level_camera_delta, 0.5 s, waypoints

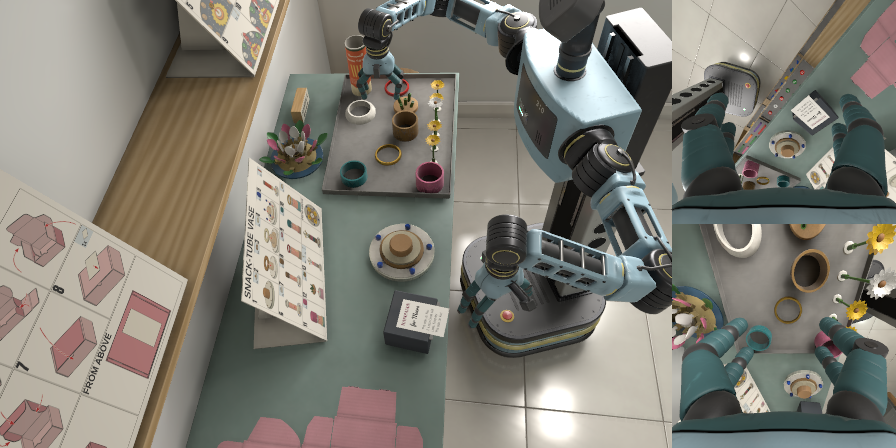R -28 1125 1231, -1 100 0, 99 1 -15, 74, tips 19 -45 131, 19 45 131, -19 45 131, -19 -45 131. L 174 1065 529, 0 100 0, -89 0 -46, 112, tips 19 66 131, 19 -66 131, -19 -66 131, -19 66 131. Base. Camera 1362, -11 81 57, 99 14 0

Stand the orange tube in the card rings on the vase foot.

R450481697500539500501i500500500m500499500r500500500 L500500501 B500500500
